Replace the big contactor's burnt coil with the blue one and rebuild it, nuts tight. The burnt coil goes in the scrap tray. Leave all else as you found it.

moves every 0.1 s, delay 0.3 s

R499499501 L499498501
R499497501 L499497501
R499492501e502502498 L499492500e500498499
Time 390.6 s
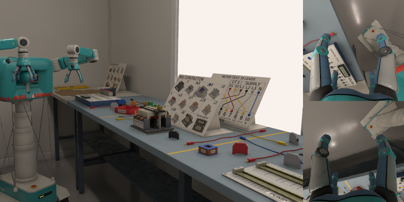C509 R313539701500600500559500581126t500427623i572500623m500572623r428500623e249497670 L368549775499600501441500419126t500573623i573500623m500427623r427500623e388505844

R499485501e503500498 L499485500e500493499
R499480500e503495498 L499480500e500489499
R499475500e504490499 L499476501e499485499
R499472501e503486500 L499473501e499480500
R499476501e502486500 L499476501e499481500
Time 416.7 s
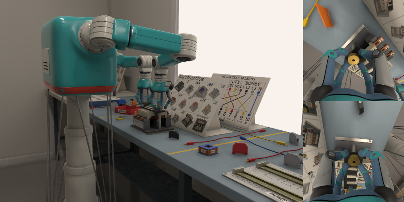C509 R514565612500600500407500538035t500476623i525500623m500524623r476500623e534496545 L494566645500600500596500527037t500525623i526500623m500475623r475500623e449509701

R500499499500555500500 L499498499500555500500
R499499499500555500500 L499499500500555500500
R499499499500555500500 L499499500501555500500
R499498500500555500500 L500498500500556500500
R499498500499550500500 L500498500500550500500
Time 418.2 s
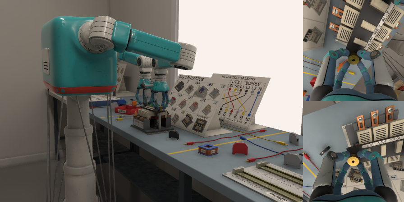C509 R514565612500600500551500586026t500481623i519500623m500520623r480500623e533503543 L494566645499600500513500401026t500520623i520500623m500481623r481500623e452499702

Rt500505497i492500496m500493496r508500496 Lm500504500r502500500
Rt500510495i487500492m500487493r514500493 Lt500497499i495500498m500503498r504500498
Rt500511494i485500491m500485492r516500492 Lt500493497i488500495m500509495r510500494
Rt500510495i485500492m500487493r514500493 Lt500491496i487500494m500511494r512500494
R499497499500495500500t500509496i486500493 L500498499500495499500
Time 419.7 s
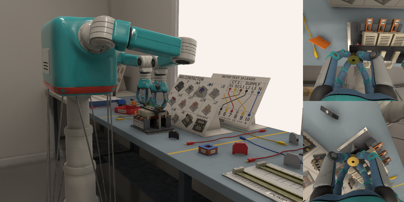C509 R513565612500600499432501573022t500482622i517500622m500517622r482500622e534498545 L494566645499600500599501485022t500518622i518500623m500483622r483500623e450506702

R499498500500444501500 L500498500500444500500
R499497500500444500500 L499498500500444500500
R499497500500445500500 L499498500500445500500
R499498500500445500500 L500498500500445500500
R499498500501445500500 L500498500500445500500
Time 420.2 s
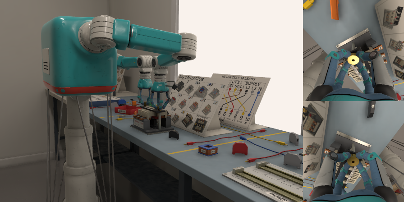C509 R513565612500600500402500478022t500482622i517500622m500517622r482500622e535494545 L495566644499600500563501578022t500518623i518500623m500483622r483500623e448513700

R499498500500450500500e500492503 L499498500500450499500
R499498500500470500500 L499498500500470499500
L499498500500489500500
Li489499495m499510496r511499494
R499498500500500500500 Li489499495m499510496r511499494
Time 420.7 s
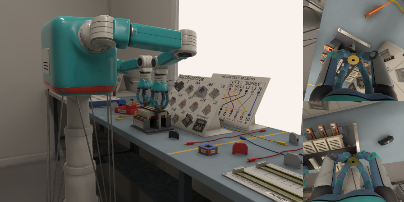C509 R514565612500600500464500407022t500482622i517500622m500517622r482500622e535491546 L495566645500600500471500596022t500518623i519500623m500483622r483500623e446521697

Li489499495m499510496r511499494
Li489499495m499510496r511499495
Rt500507498i490500496m501490496r510500496 Lt500495498i492499497m499507497r508499497
Rt500502499i497500499m500497499r503500499 Lt500499499i498500499m500502499r502500499
Rt500499500i501500500m500501500r499500500 Lt500501500i501500500m500499500r499500500
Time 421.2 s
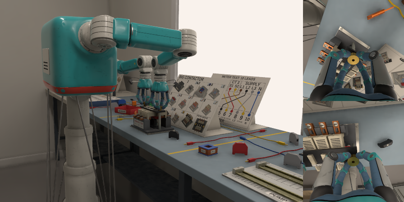C509 R514565612500600500465500406022t500482622i517500622m500517622r482500622e535491546 L495566645499600500469500595022t500518623i519500623m500483623r483500623e446521697

Rt500498500i502500500m500502500r498500500 Lt500502500i502500500m500498500r498500500
Rt500497500i503500500m500503500r497500500 Lt500503500i503500500m500497500r497500500
hold
Li502500500m500497500r497500500
Rt500499500i503500500m500502500r498500500 Lr497500500
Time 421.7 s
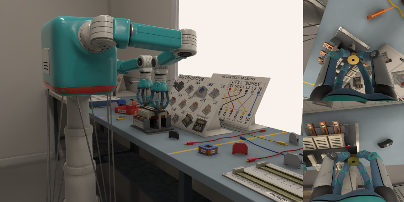C509 R514565612500600500465500406026t500480623i519500623m500519623r480500622e535491546 L495566645500600500469500595026t500520623i521500623m500481623r481500623e446521697

R499498499500505500500t500498500m500503500 L499499499500506500500t500501500i501500500m500498500
R499498499500525500500r498500500 L499499499500526500500
R499499500500545500500r498500501 L499499500500545500500r499500500
R500499500500554500500 L499498500500553500500
R500499500500555500500t500499501m500501501 L499498499500555500500m500499500
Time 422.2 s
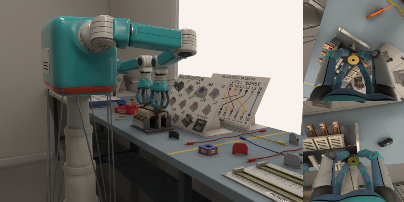C509 R513564612500600500450500413032t500477623i523500623m500523623r477500622e535491546 L495566644499600500485500599032t500523623i523500623m500477623r477500623e446520698

R499499500500555500500i501500500e500503499 L499498499500555500500
R499499500500555500500 L499499500501555500500
R499498500500555500500 L499499500501555500500
R499498499500556500500 L499498500500556500500
R499499499500555500500 L499498500500556500500
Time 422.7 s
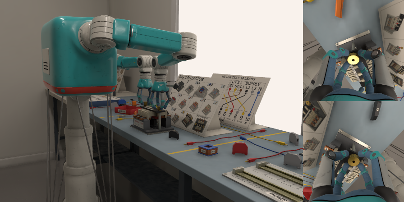C509 R514565612500600500401500487035t500476623i524500623m500524623r476500623e535494545 L495566645499600500569501572033t500523623i523500623m500477623r477500623e448513700

R499499500500555500500 L499499499500555500500
R499499499499555500500e499505500 L499499499500555500500
R500498499500555500500 L499498500500555500500
R500498500500555500500 L499498500500555500500
R499499499500555500500 L499499500501555500500
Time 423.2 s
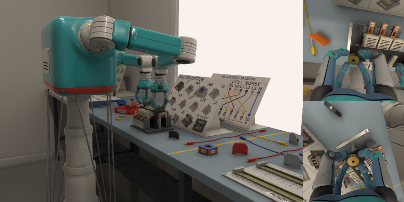C509 R513565612500600500447500585035t500476623i524500623m500524624r476500623e534498544 L494566645500600500594500466033t500523623i523500623m500476623r477500623e450505702

R499499500500556500500 L499499500501555500500
R499499500500550500500e499506499 L500498499500549500500
R499499500500530500500 L500498499500530500500
L499499500500510500500
R499498499 L499499500
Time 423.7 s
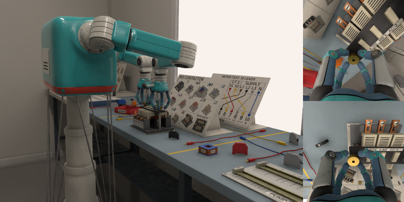C509 R514565612500600500536500593035t500476623i524500623m500524624r476500623e534502543 L494566645500600500530500405033t500523623i523500623m500476623r477500623e451500702

R499498499500500500500
hold
Rt500506500i496500501m500494500r505500500 Lt500496500i495500500m500504500r505500500
Ri490500501 Lm500509500
Rt500506500i493500500m500494500r506500500 Lt500496500i495500500m500504500r505500500
Rt500506500i493500500m500494500r506500500 Lt500496500i494500500m500505500r505500500
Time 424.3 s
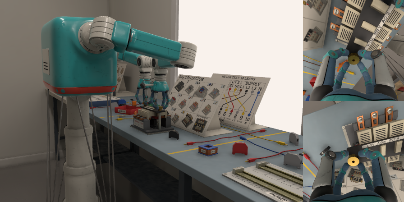C509 R514565612500600500551500586034t500477624i524500623m500524624r476500623e534502543 L494566645500600500514500401032t500523623i523500623m500477623r477500623e452499702

Rt500503500i498500499m500495500r506500500 Lt500499501i497500500m500501500r501500500
Rt500504498i492500497m500494497r506500497 Lt500496499i493500497m500508497r507500497
Rt500508495i486500493m500488493r511500494 Lt500492496i487500493m500514493r513500493
Rt500509495i485500493m500487493r512500493 Lt500489494i483500491m500518491r517500491
R499499500500495500500i486500493m500488494r511500494 L499498499500495500500
R499498500500475500500 L499498499500475500500m500516492
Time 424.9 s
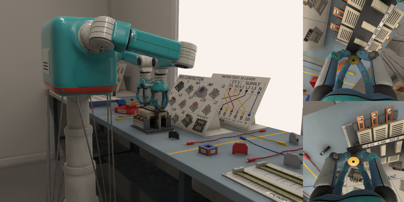C509 R514565612500600500551500586023t500482624i518500624m500518624r482500624e534502543 L494566645500600500514500401023t500519623i518500624m500482623r481500623e452499702

R499498500500455500500 L499498499500455499500
R500498500501446500500i487500494 L499498500500446499500t500491495
R500498500501445500500 L499498499499445500500
R500498500500444499500 L499498499499445500500
R500498500500445499500t500509496i485500493m500487494r513500495e501489503 L499498499500445499500
